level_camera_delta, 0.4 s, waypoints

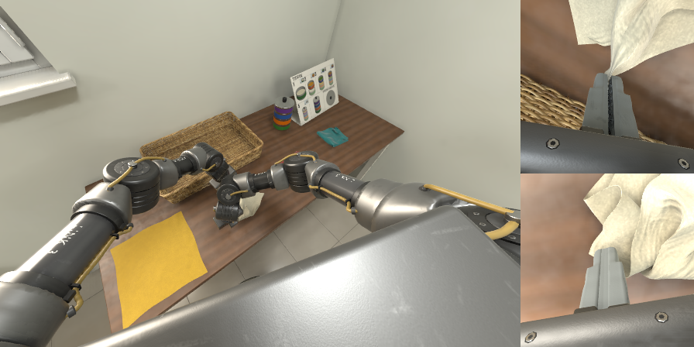R -138 760 303, -14 97 21, 80 -1 59, 0. L -151 723 464, 6 96 27, -69 23 -69, 2. Base. Camera 786, 0 81 59, 100 0 0

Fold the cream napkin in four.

R500500500500499500501 L501500501500500500501 B500500499
